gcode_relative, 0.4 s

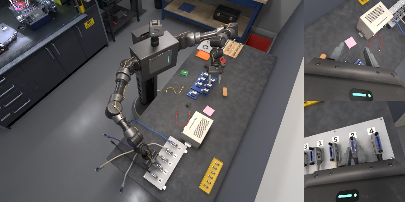R 750 -429 68, 59 25 -77, 39 -92 0, 18. L 510 234 286, 55 -32 -77, -50 -86 0, 60. Base. Camera 949 -575 1332, -45 27 -85, 54 84 -2

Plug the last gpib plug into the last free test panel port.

T1 G91 G1 X0.4 Y-0.2 Z-10.2 A-0.6 B0.9 C-0.1 S0.0
